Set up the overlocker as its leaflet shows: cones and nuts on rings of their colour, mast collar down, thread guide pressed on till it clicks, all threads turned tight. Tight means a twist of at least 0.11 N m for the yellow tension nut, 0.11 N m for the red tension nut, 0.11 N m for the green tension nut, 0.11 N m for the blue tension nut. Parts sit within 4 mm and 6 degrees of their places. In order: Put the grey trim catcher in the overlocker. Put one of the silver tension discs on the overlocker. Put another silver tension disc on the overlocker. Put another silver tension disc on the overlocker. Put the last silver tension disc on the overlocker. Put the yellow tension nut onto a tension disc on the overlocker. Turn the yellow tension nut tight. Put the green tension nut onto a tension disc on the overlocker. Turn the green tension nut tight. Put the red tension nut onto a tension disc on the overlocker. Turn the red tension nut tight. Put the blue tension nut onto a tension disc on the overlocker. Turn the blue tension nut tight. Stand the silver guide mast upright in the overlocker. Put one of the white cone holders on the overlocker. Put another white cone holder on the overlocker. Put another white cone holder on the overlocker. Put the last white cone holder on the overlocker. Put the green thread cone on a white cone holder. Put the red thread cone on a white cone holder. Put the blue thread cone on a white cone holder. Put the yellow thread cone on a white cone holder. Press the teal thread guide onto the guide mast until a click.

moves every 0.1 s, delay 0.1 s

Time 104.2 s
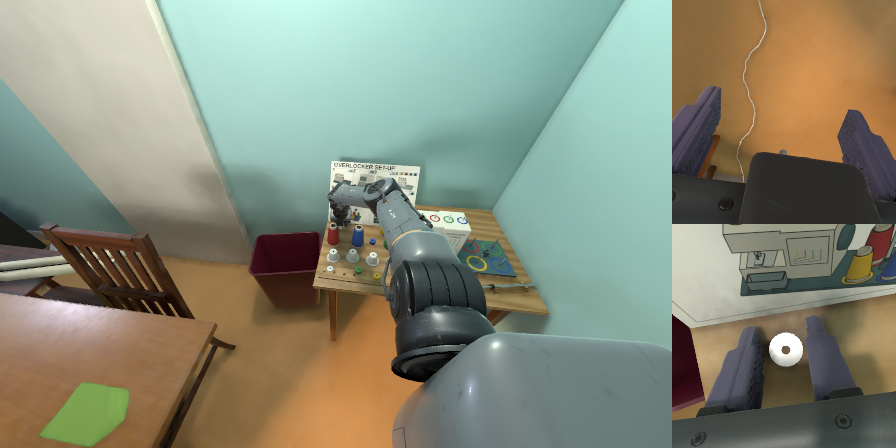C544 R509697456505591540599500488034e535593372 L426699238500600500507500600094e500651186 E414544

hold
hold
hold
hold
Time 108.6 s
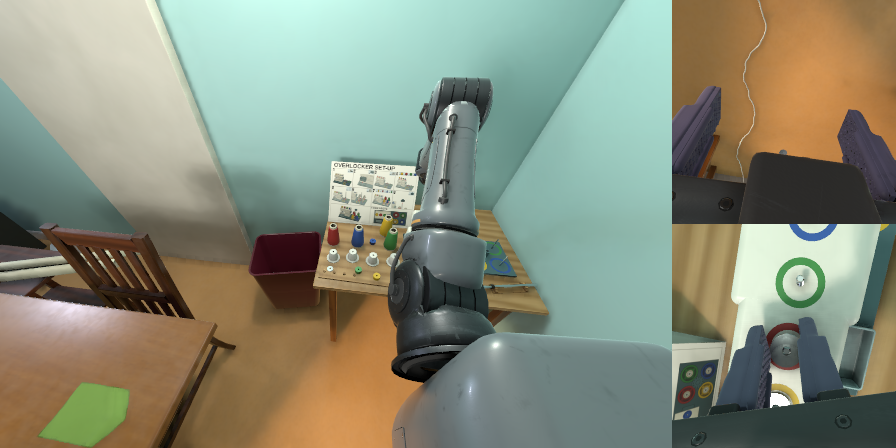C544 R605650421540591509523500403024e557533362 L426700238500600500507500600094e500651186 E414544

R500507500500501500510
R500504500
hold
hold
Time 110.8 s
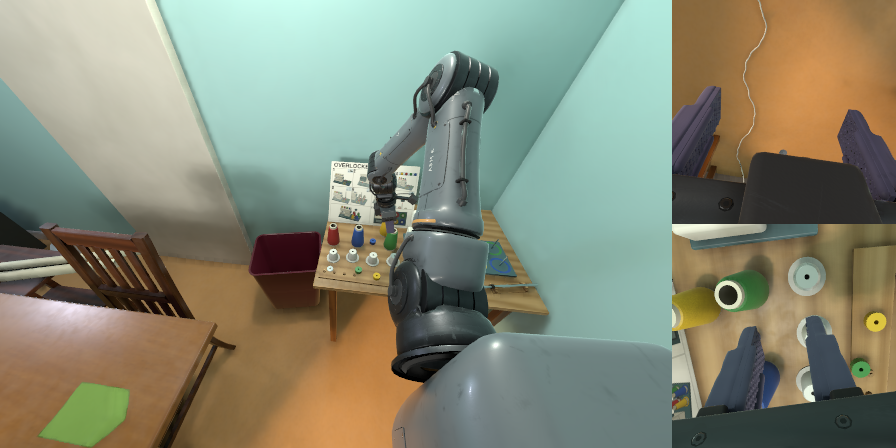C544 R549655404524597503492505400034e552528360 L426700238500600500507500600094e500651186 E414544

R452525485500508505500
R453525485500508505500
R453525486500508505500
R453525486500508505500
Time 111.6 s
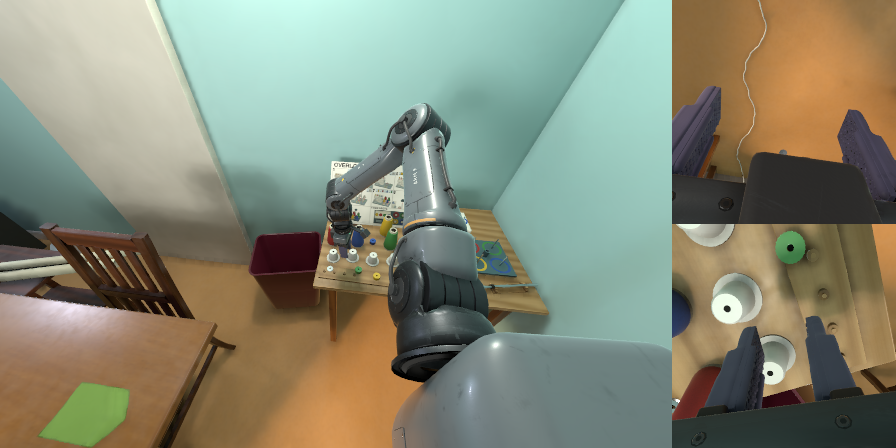C544 R507677391509600498467501406034e544554372 L426699237500600500507500600094e500651186 E414544

R473524492500504502500
R486519496500502502500
R495511499
hold
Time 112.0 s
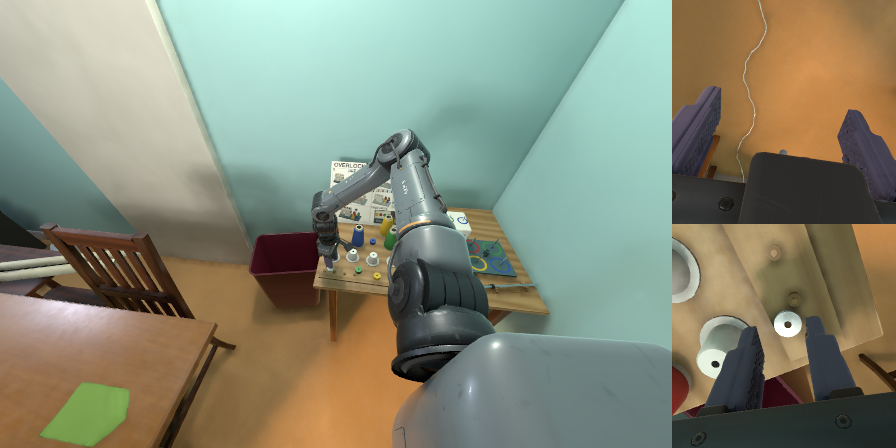C544 R497687388506600497462500407034e541563374 L426699237500600500507500600094e500651186 E414544

R500500500500500500500
hold
R500501500
R500507499
R500513499
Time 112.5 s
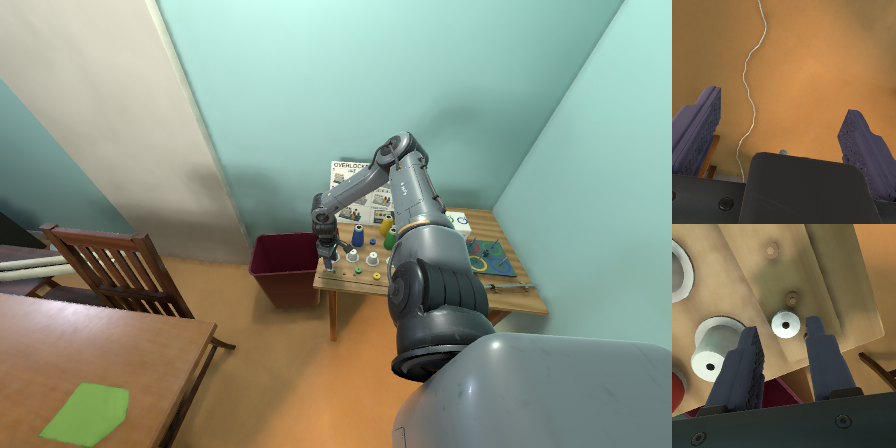C544 R496688388506600498462500408034e541564374 L426700238500600500507500600094e500651186 E414544

R501516499
R501516500
R500513500
R500508501
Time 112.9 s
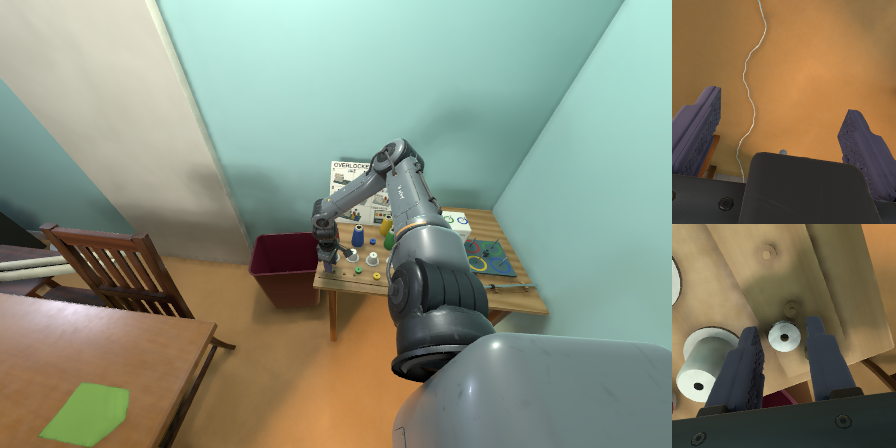C544 R497695388506600497462500407034e539569375 L426699238500600500507500600094e500651186 E414544

R500504500
hold
hold
R500500500500500500465
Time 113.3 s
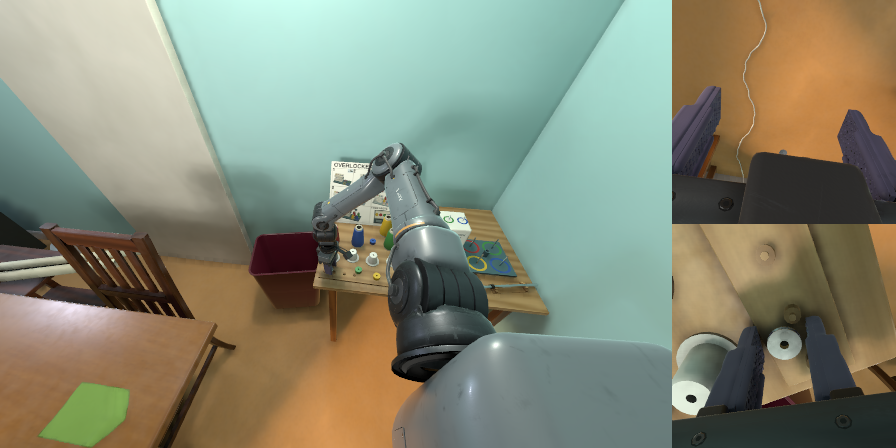C544 R496696388506600497462500407034e539570375 L426700238500600500507500600094e500651186 E414544

hold
hold
hold
hold
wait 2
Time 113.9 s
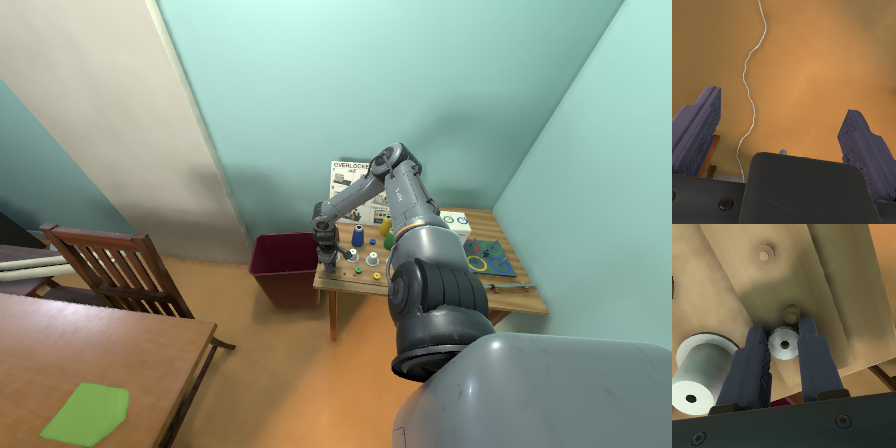C544 R496696388506600497462500407024e539570375 L426700238500600500507500600094e500651186 E414544

hold
R501487501
R505473502500499500500
R520468506500496500500
R535469509500494500500
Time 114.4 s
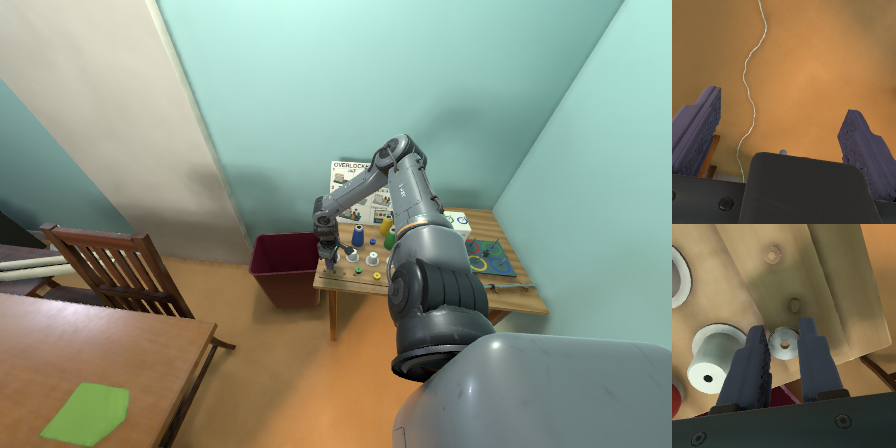C544 R500687389506600498465501406024e542560374 L426699238500600500507500600094e500651186 E414544

R544470511499493500500
R546472511499492500500
R546474512500491500500
R547475512500491500500
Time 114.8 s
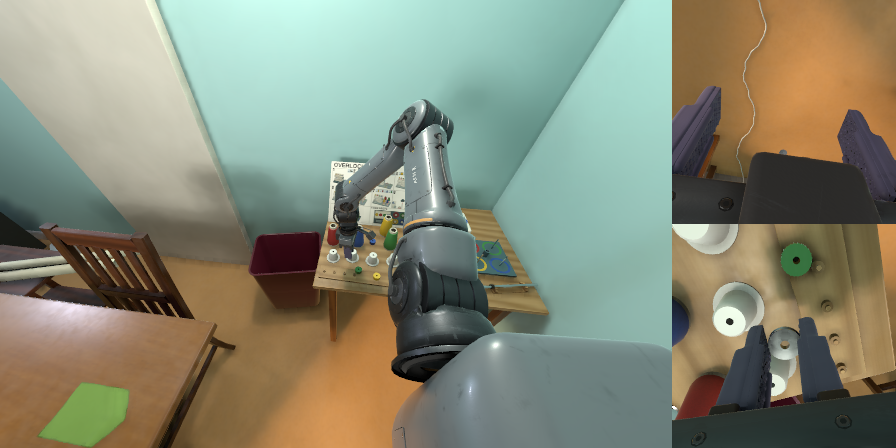C544 R520674394507600499476500403024e548542368 L426699238500600500507500600094e500651186 E414544

R548475512500491500500
R547475512500490500500
R547475513500490500500
R547475512500490500500
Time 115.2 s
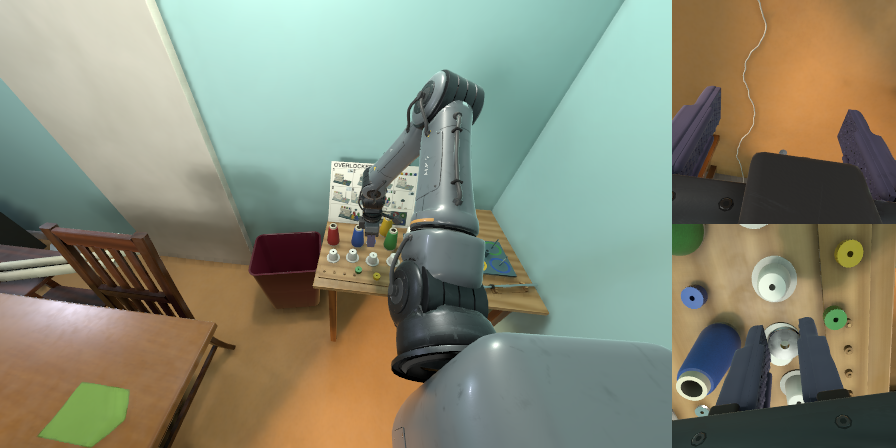C544 R541663399507600500491500400024e553529361 L426699238500600500507500600094e500651186 E414544

R548475512500490500500
R548475513500490500500
R548476513500490500500
R548477513500491500500
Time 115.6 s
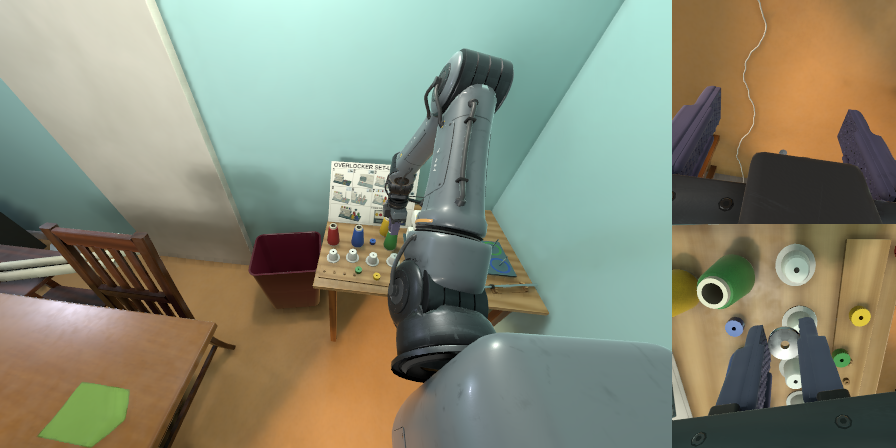C544 R562652405506600501507500400024e557522355 L426699238500600500507500600094e500651186 E414544

R549479513500491500500
R550482513500490499500
R551486513500490499500
R551489513500491500500
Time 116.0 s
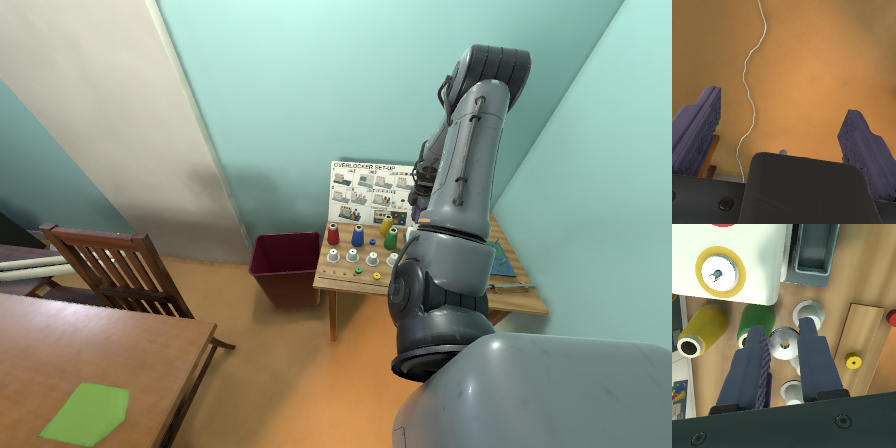C544 R585644411507600501522500402024e561522353 L426699238500600500507500600094e500651186 E414544

R552493513501491500500
R553497513501492499500
R551501513500493499500
R546505512500493500500
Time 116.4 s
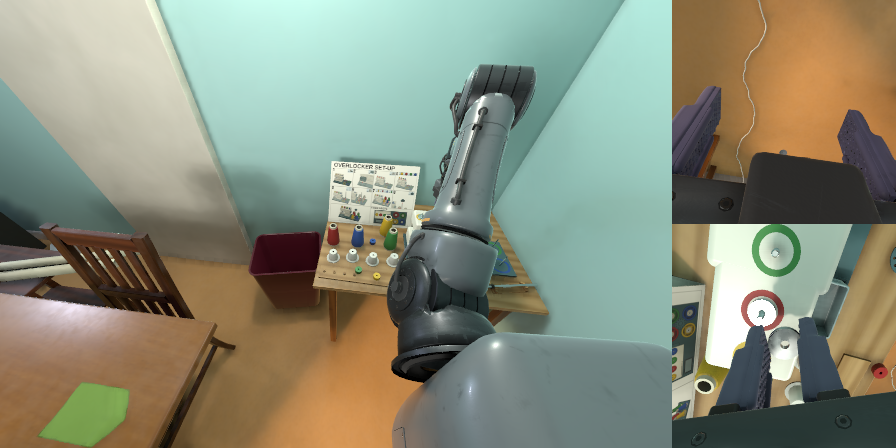C544 R608642416507600502534500406024e569530355 L426699237500600500507500600094e500651186 E414544

R532510509501495500500
R517514505
R506510502500499499500
hold
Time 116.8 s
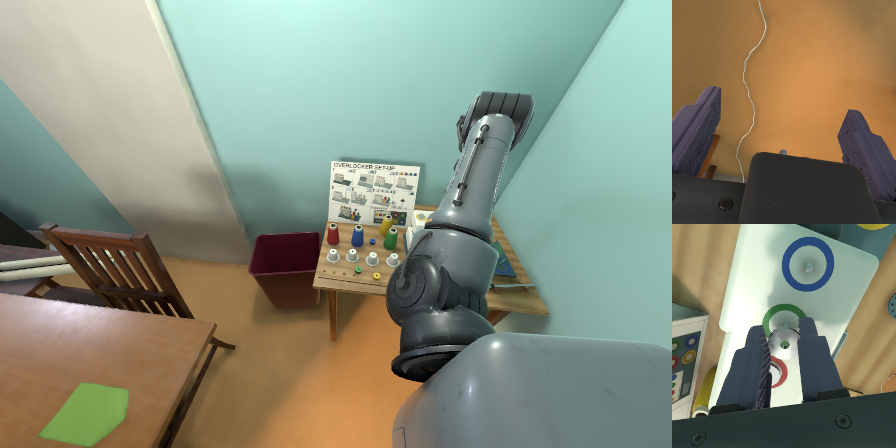C544 R617647419506600503539500408024e574537357 L426699237500600500507500600094e500651186 E414544

hold
hold
R500502500
R500503500
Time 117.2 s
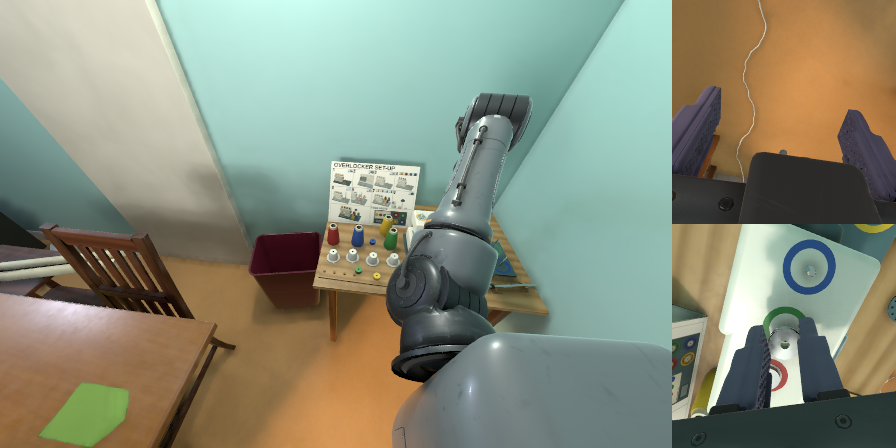C544 R617647419507600503539500408024e574538357 L426700237500600500507500600094e500651186 E414544

R500504500
R500505500
R499504500
hold
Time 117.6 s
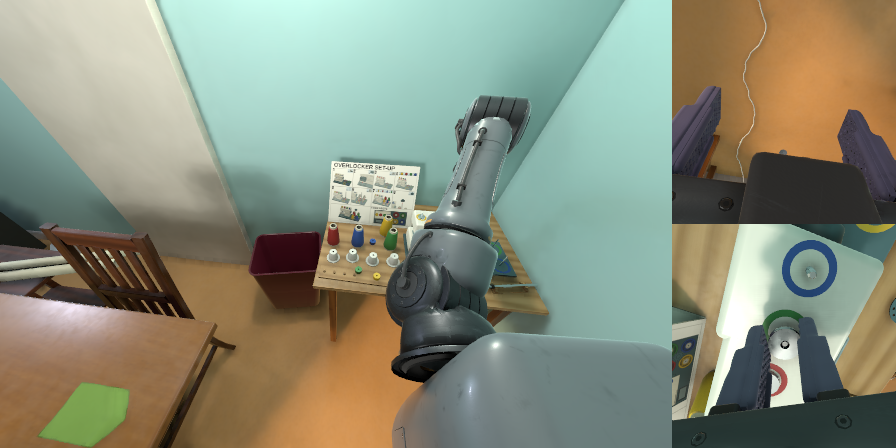C544 R617649419507600503539500408024e574539358 L426700237500600500507500600094e500651186 E414544

hold
hold
R500505500
R500511500
R500511500
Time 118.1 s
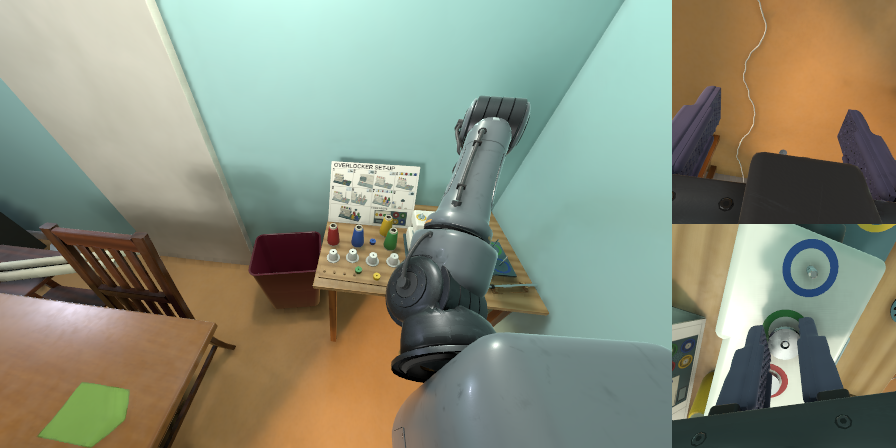C544 R617651419507600503539500408024e574540358 L426700238500600500507500600094e500651186 E414544

R500507500500500500511
R500504500
hold
hold
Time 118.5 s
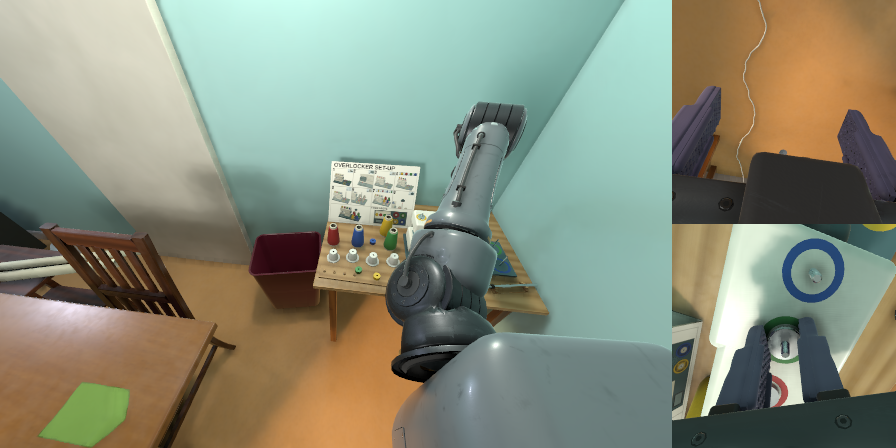C544 R617653419507600503539500408025e575542359 L426699238500600500507500600094e500651186 E414544

hold
hold
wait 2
R500487500
R497476501501499501500
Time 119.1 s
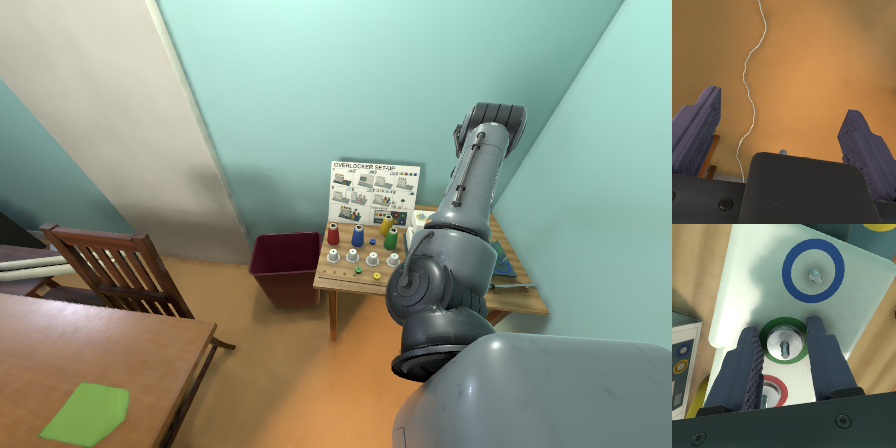C544 R617653419507600502539500408035e574540358 L426700237500600500507500600094e500651186 E414544

R482474506503496506500e497481492
R464479510504492511500
R456484512505490513500
R453489512506489513500
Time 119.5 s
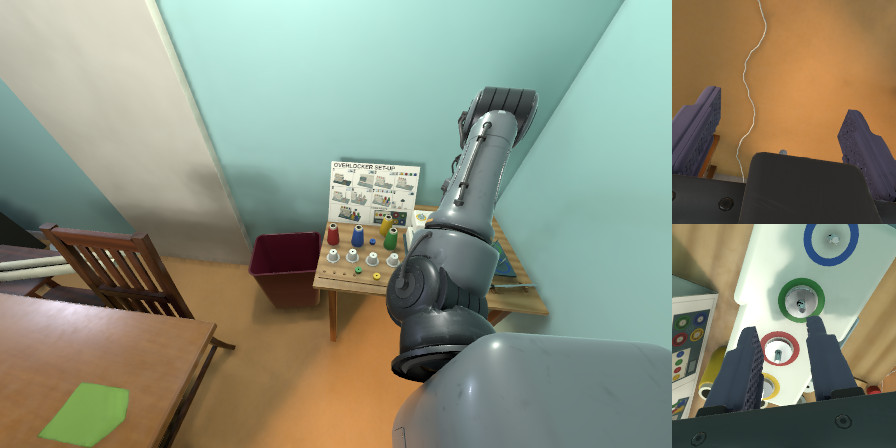C544 R606642422495600507546509411035e574533354 L426700238500600500507500600094e500651186 E414544

R453492512507489513500
R453492513508489513500
R453493513508489513500
R453494513509489512500
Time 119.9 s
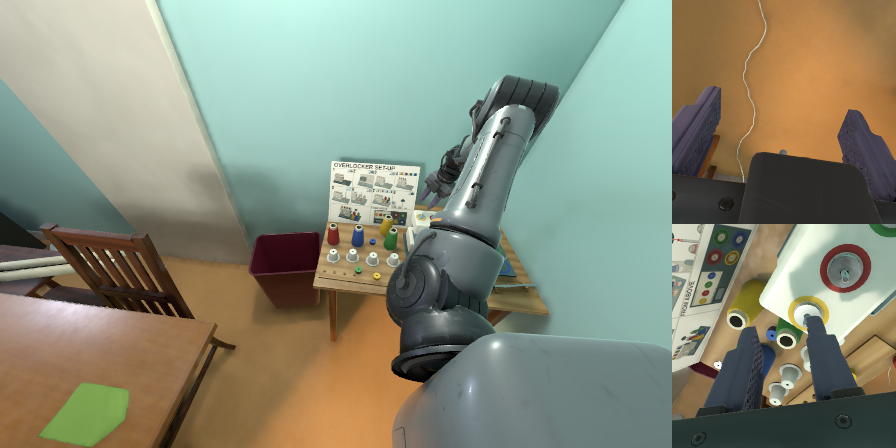C544 R586639428475595516556528422035e577531351 L426700237500600500507500600094e500651186 E414544

R452495513510489510500
R451498514510489509500
R449503514510488507500
R449507513511487504500e489507512
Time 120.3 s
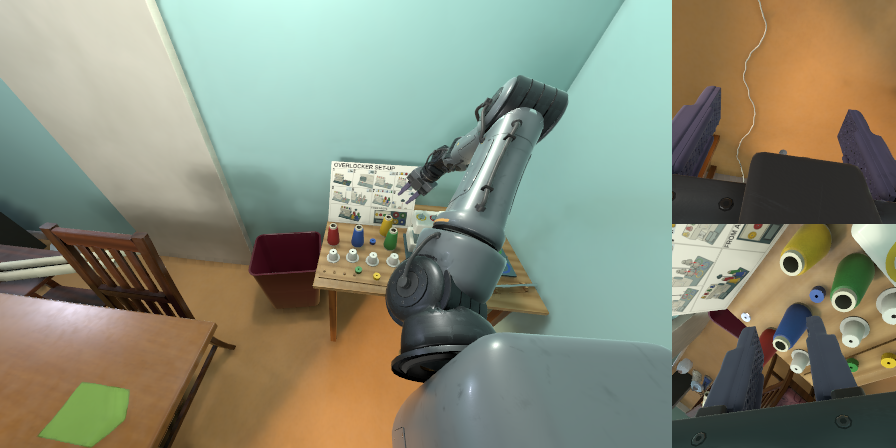C544 R564637434458588523563547438035e578533352 L426700238500600500507500600094e500651186 E414544

R450513513510488501500
R453518513509489499500
R455523512509489496500
R458526511509489493500
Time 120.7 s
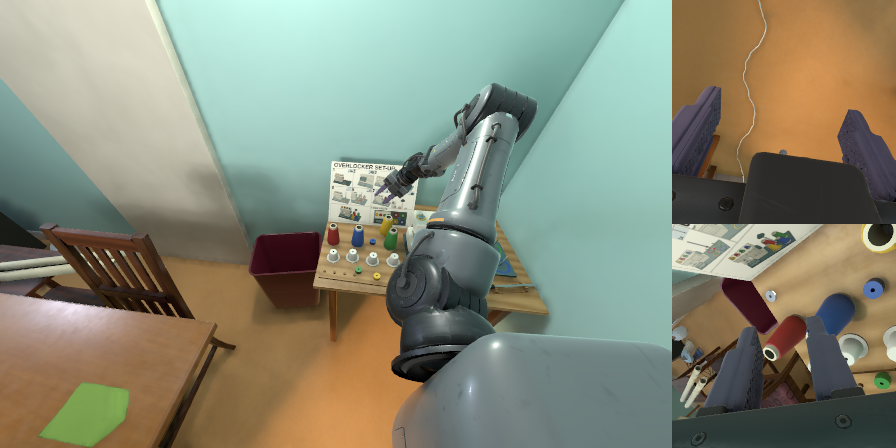C544 R542644439452584527573555459035e569538360 L426700238500600500507500600094e500651186 E414544

R460530511507489491500
R462532511506489488500
R464532510505490486500
R466532509503491486500
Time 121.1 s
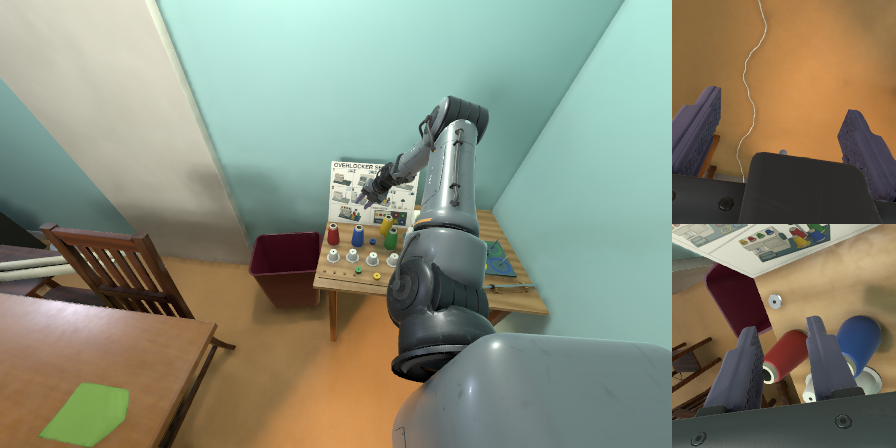C544 R525657444461588529586546478035e555545368 L426700238500600500507500600094e500651186 E414544

R467531509502491485500
R468530509502491484500
R468529509501491484500
R469529509501492484500
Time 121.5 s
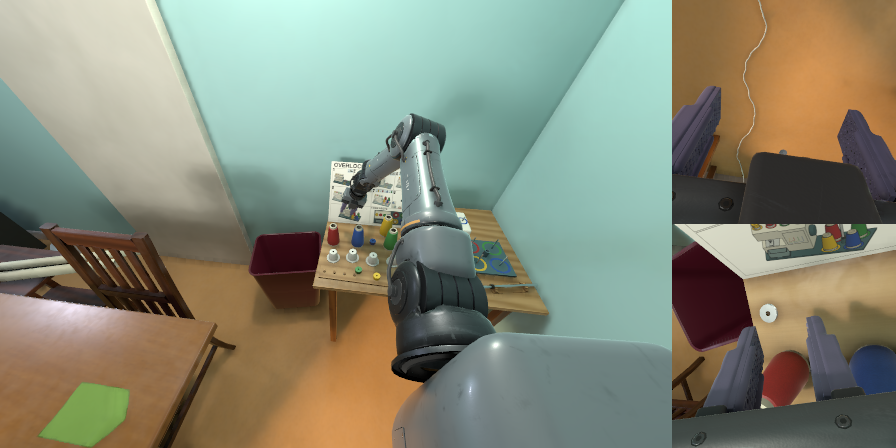C544 R510671448478594527597525492035e542558373 L426700238500600500507500600094e500651186 E414544

R475525508501494487500e486552506
R482521506500495490500
R483518506500496491500
R489520503499497492500
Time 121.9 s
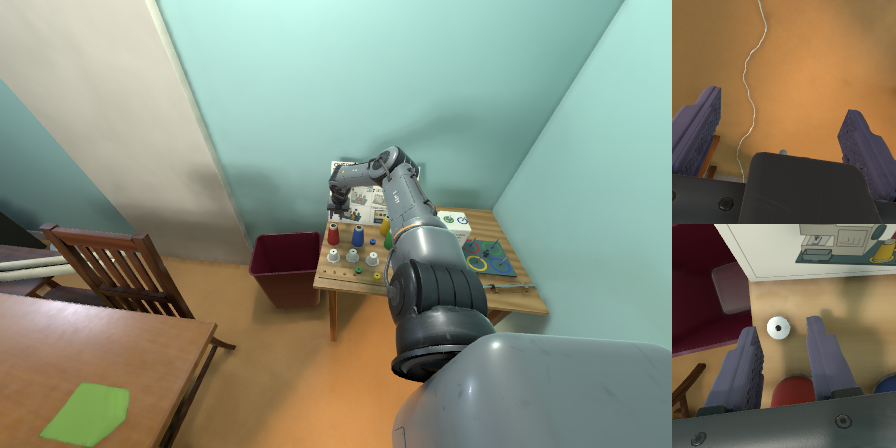C544 R500682452493596526600507502035e534583374 L426700237500600500507500600094e500651186 E414544

R491521499498497495500
R494514499499498497500
hold
hold
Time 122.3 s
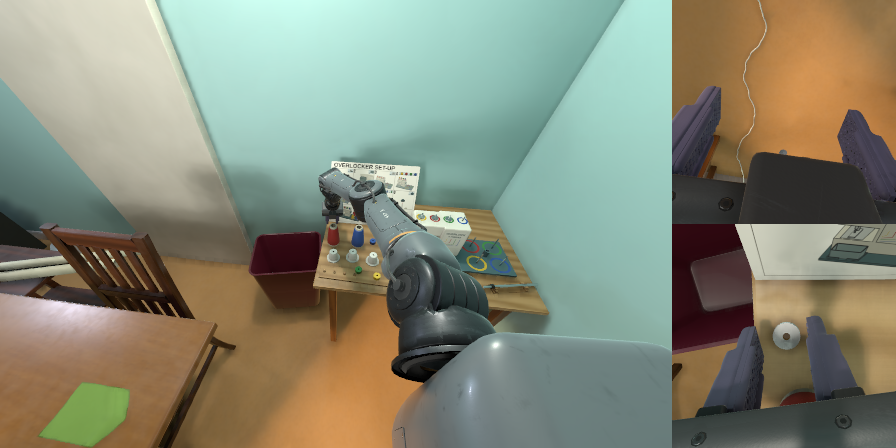C544 R496689452498597523600501505035e523594371 L426699237500600500507500600094e500651186 E414544

hold
hold
R499507500
R500515500
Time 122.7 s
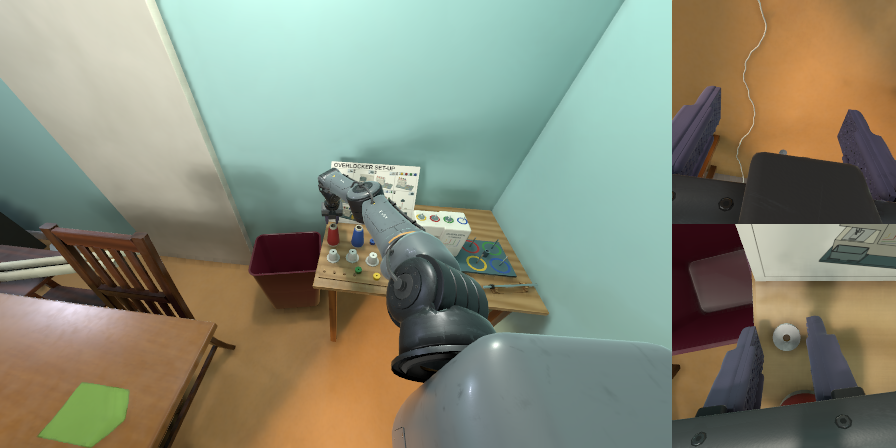C544 R497689452499597524600500505035e521595371 L426700237500600500507500600094e500651186 E414544

R500518499e476516490
R500516500e480514491
R499511502
R500508502
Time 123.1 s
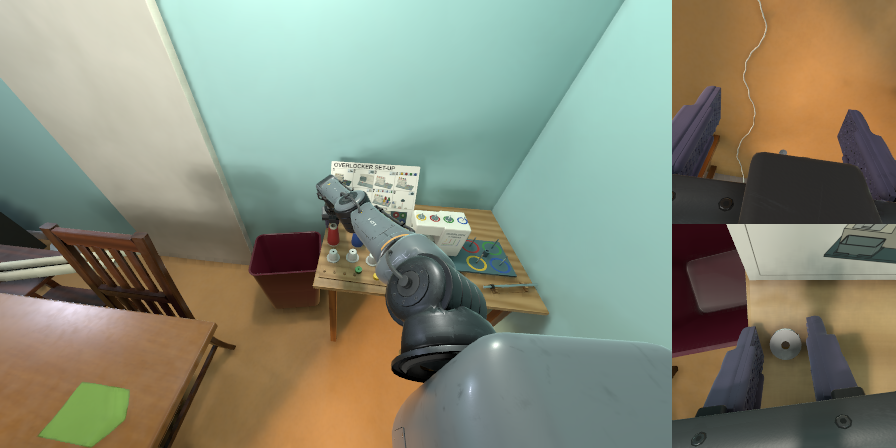C544 R496696452498597524600500505035e514601367 L426700237500600500507500600094e500651186 E414544

hold
R500502500
hold
R500500500500500500465
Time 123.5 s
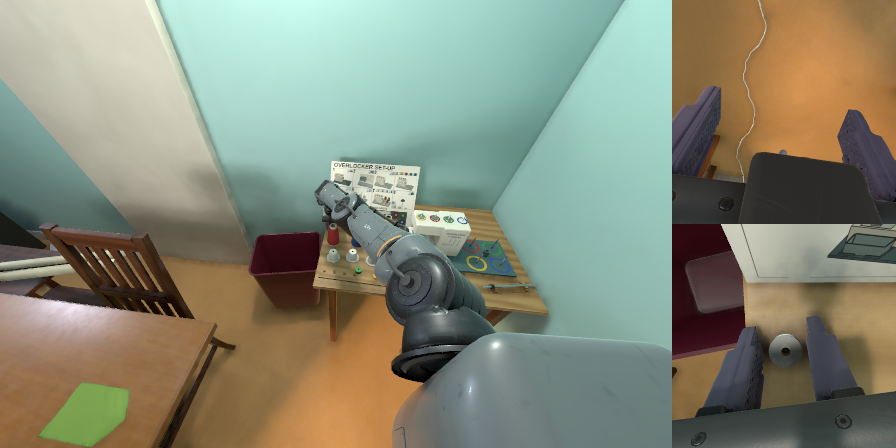C544 R497698452499597524600500505035e513602367 L426699238500600500507500600094e500651186 E414544

hold
hold
hold
hold
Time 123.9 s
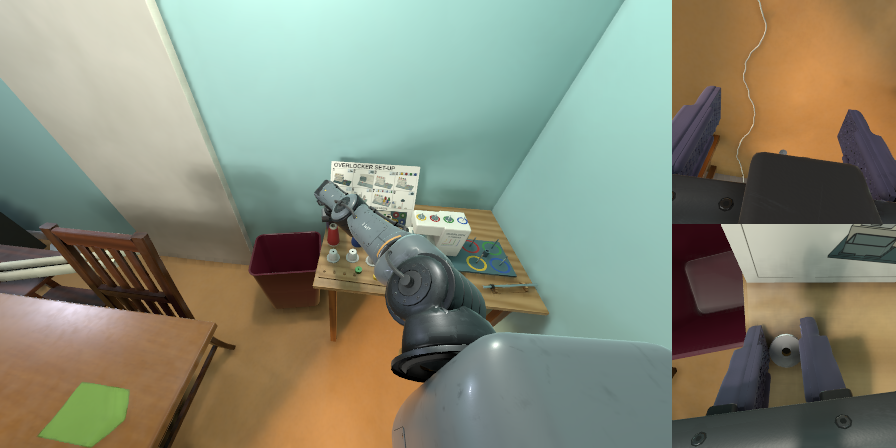C544 R497698452499597524600500505025e513602367 L426699238500600500507500600094e500651186 E414544

hold
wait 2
R501490500e517484510
R502479500500501500500
R510471500500503500500
